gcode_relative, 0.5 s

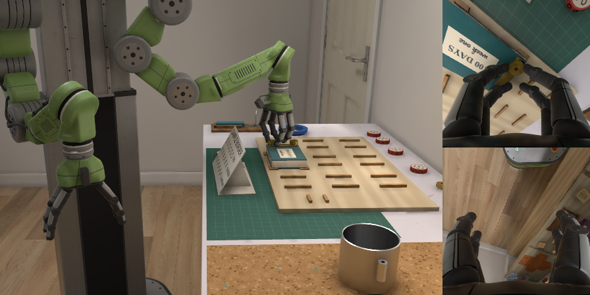R 404 -140 30, 0 0 -100, 0 100 0, 126, tips 18 -74 147, 18 74 147, -18 74 147, -18 -74 147. L 170 503 60, 0 0 -100, -99 -17 0, 20, tips 18 17 147, 18 -18 147, -18 -14 146, -18 14 146. Base. Camera 1339 -315 490, -84 45 -31, 47 88 0

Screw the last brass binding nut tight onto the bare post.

T2 G91 G1 X9.1 Y-1.4 Z-0.4 A-0.1 B0.1 C-29.8 S3.1
T2 M100 (thumb) 0.0 -5.3 -2.7
T2 M100 (index) 0.0 8.7 -3.8
T2 M100 (middle) 0.0 7.3 -3.2
T2 M100 (ring) 0.0 -7.3 -3.1
